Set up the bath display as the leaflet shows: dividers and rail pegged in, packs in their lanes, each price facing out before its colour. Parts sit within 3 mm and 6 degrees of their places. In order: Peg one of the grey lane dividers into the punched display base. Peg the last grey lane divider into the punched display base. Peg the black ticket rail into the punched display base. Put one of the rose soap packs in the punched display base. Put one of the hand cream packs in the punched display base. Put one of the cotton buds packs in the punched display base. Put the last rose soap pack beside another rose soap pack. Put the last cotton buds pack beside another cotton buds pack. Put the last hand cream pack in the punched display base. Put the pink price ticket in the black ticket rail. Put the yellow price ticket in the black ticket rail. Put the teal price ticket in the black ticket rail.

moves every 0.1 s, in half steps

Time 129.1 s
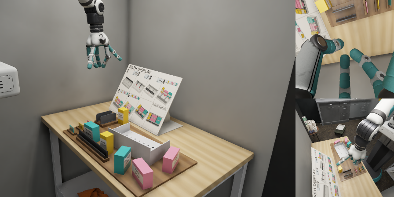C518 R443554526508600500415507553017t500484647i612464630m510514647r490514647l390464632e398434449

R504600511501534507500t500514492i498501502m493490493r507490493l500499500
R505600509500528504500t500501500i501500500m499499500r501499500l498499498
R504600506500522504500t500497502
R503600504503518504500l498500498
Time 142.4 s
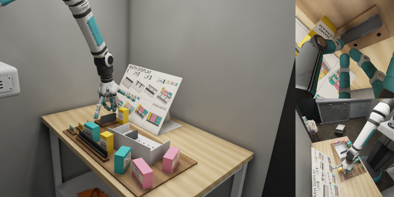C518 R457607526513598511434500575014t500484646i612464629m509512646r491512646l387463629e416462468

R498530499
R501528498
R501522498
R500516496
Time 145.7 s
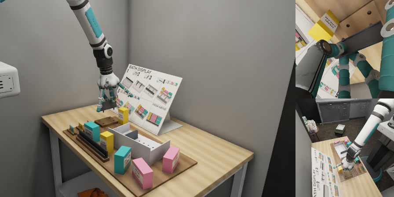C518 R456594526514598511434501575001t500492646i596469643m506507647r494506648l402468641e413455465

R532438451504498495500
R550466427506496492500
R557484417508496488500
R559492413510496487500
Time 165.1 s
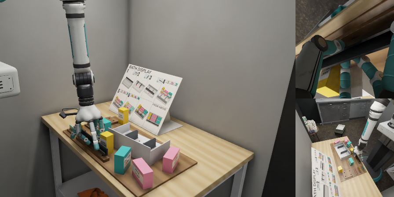C518 R445617462512598485575501566013t500486646i603467638m508513645r493512646l397467638e424456457

R499464497i494502504l506502504
R501446498t500509495i495502503r503491496l505502503
R501424498i494502503l506502504
R501406498
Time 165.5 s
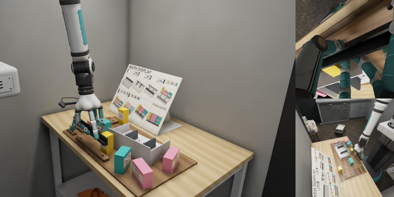C518 R445603462512598485575501566013t500486646i595469642m508512645r492512646l404469642e419446451

R509418500500514500500i495502503l505501503
R523454502500538500500t500510495i495502503m498495498r502491495l502501501
R537484506499554502500
R541496506499558502500
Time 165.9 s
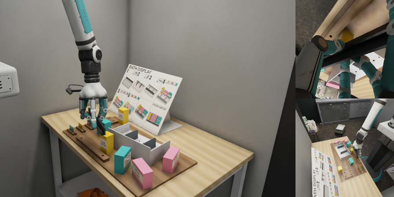C518 R450595463507598482591501542013t500486646i590471645m508512645r492512646l407470644e416440445

R539498505500558500500i499500500m499494497r502491495l501500500
R539496505500558500500
R538496505500558500500t500510494i499500500l502500501
R539498505500558500500m499495498l503501501
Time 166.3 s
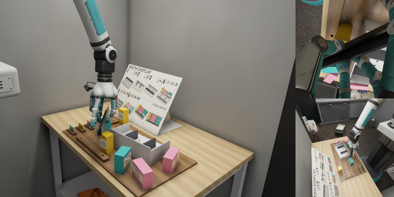C518 R458594465499598481600501499012t500486646i589471645m508512645r492512646l408470644e421443445

R539500505500558500500
R538500505501558498500
R538500505501558498500
R537498506500558500500
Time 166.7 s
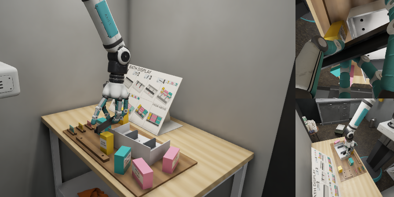C518 R467595467491598483590501457013t500486646i589471645m508512646r492512646l411471645e427447444

R539498505500558500500
R539500505500558500500m500494497r501490495
R538502505500558500500
R537502506501558498500
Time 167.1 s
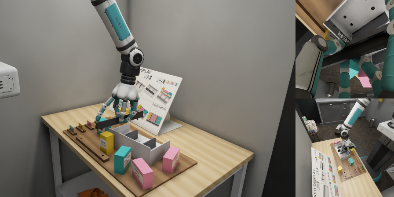C518 R475595468484598488563501422012t500486646i589471645m508512645r491511646l411471645e433452442

R538500505501558498500
R536500504500558500500
R538502505500558500500
R537504506500558500500
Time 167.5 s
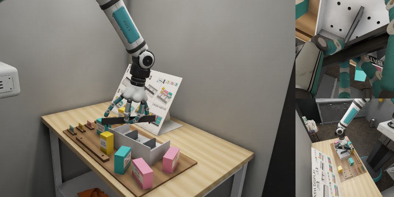C518 R483596470481598496524500403012t500485646i589471645m508512645r491511646l411471645e437456440

R538504505501558498500m501495499
R535504506501556498500
R535504506501556498500
R535506506500558500500
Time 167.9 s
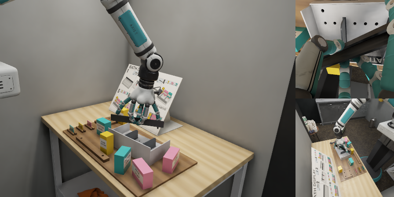C518 R491597472481598504481500402013t500486646i589471645m508512646r491511646l411471645e441460438

R538508505500558500500
R538512505500558500500
R533516505501554498500
R527524504501548498500
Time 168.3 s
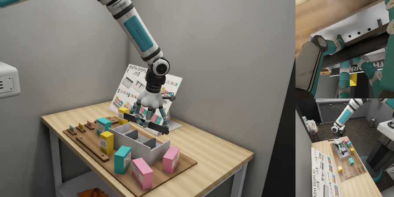C518 R499601473484598511443500418013t500486646i589471645m508512646r491511646l411471645e445464437

R517520501500532500500
R508510502500514500500t499511494m502494498r501491496
hold
R498496499501500498500
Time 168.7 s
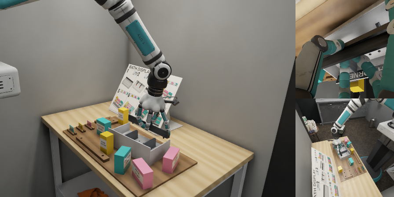C518 R501603474485598513434500425013t500486646i589471645m509512646r491511646l411471645e447467437

hold
hold
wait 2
R496498498
hold
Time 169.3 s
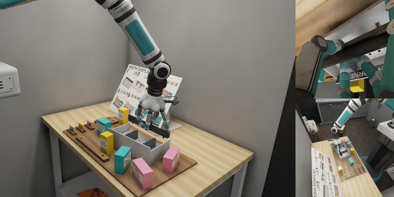C518 R501603474486598513434500425013t500486646i589471645m509512646r491511646l411471645e447467436

R496498498
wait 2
R497502501502500496500
R495508502503498495500
R495512502503498495500
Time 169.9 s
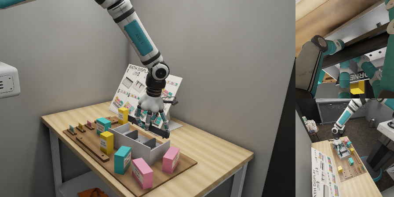C518 R500604474488598514435502424013t500486646i589471645m509512646r491511646l411471645e446466437

R498516499
R498520499
R498520499t499511493m503495499r500490496
R498524499
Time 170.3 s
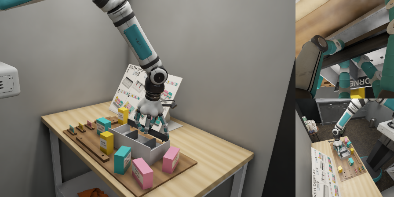C518 R500609475488598514435503424013t500486646i589471645m509512646r491511646l411471645e447469437

R499524497
R499522497
R499518497
R498512499
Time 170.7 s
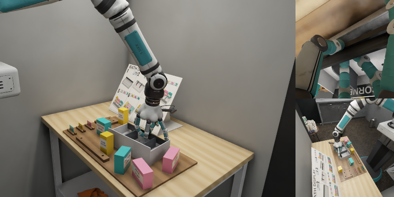C518 R500614474489598514435503424013t500486646i589471645m509512646r491511646l411471645e449473438

R498508499
R498508499
R498510499
R498508499t499511494m500495497r501490495
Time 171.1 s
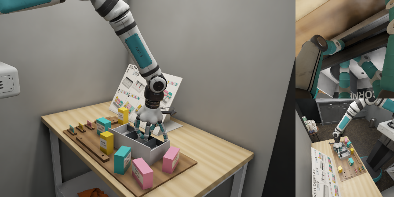C518 R500616474488598514435503424013t500486645i589471645m510512646r491511646l411471645e449475438

R501506498
R499504497
hold
Rt499511494m501496499
hold
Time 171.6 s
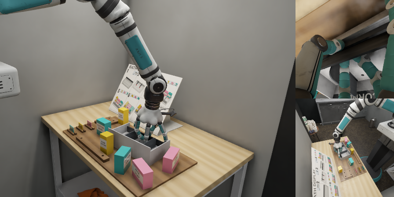C518 R500617474489598514435504424013t500485646i589471645m509512645r491511646l411471645e450475438

R498498499
hold
Rt499512493
hold
hold
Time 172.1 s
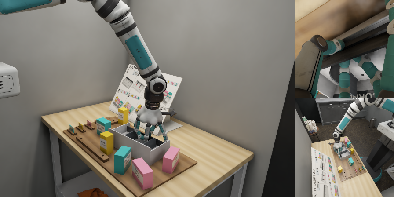C518 R500617474489598514435504424013t500485646i589471645m510512645r491511646l411471645e450475438

Rt499511494
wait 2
Rt499511494r502491496
Rt500505497m500498500r501495498
Rt500499500m500501500r499500500
R498494499
R498488499m501501500r499501500
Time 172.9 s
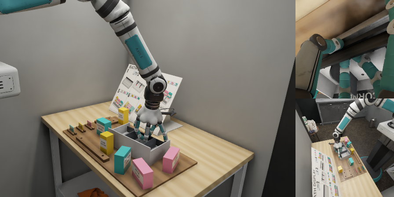C518 R500616474489598514435503424016t500483646i589471645m510513646r491512646l411471645e450475438

R500478500
R501466498
R499460497
R496460498
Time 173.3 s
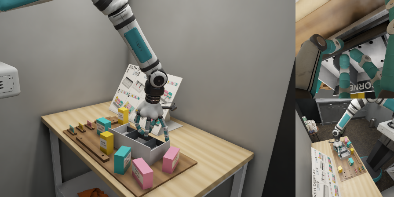C518 R500610474489598514435504424016t500484646i589471645m510513646r490513646l411471645e448470438

R498470499t500499500i506498497r499501500l494498497
R498484499i515495492l487496493
Rt500498501i516495491m500501501l487496492
Ri513496491r499501501l487496491
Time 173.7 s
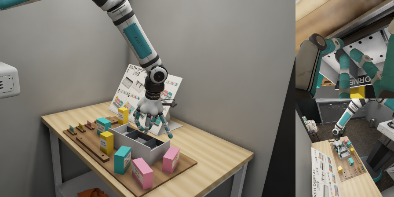C518 R500607474489598514435504424018t500483646i603466637m511514646r490514646l399468639e447468437

Rm500502501r499501501l489496492
R506482487501496494500t500496500i504499497m502504500r498504500l492497494
R516458470501490485500t500492500i505498496m504506500r496507500l494498495
R531448448500482471500t500489500m506508500r494509500
